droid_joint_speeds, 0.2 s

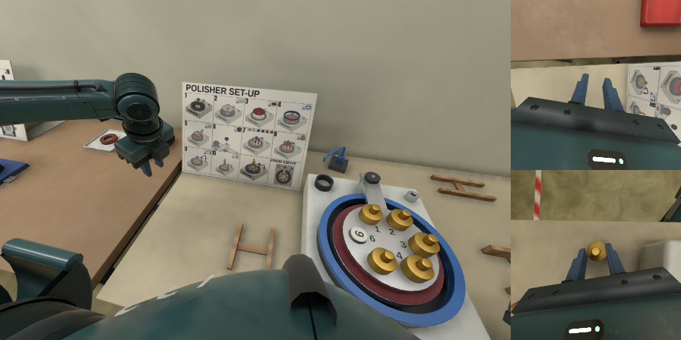R joints 103 94 -126 122 85 -103 16, 193 -440 824, -51 -14 -85, -25 97 0, 34. L joints 117 66 -118 123 82 -94 -51, 392 345 934, 10 33 -94, 96 -26 1, 27. Torso joints 337. Base. Head 12 45. Camera 109 17 1267, 69 15 -71, 21 -98 0

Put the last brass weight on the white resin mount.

[-0.04, -0.02, -0.03, -0.02, -0.01, 0.09, -0.01, 0.69, 0.00, 0.00, 0.00, 0.00, 0.00, 0.00, 0.00, 0.75, 0.000, 0.000, 0.000, 0.00, 0.00, 0.00]
